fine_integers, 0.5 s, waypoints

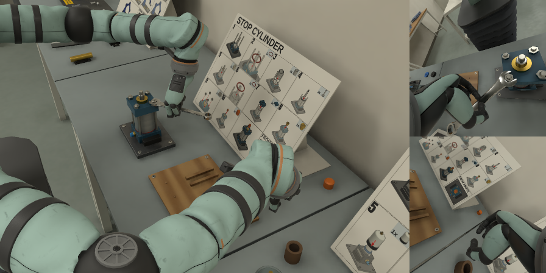R 584 -344 108, 0 0 -100, 94 34 0, 6, tips 15 26 91, 15 53 92, 6 36 62. L 528 17 121, 24 27 -93, 71 60 36, 3, tips 14 -26 92, 16 -46 92, 5 -38 53. Camera 221 -711 687, 36 68 -64, 88 -47 0
58430,-34367,10774,18024,25730,-1,641,1507,2563,9053,1479,5314,9179,561,3614,6248,52839,1723,12132,12439,27194,5366,344,1448,-2566,9153,1576,-4588,9156,525,-3752,5312

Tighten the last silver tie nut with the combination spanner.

58365,-34387,10811,18019,25719,-5,621,1494,2479,9044,1478,5316,9183,560,3616,6260,53151,1921,12149,11371,27782,5462,0,1479,-3331,8781,1641,-4239,8959,523,-3756,5307
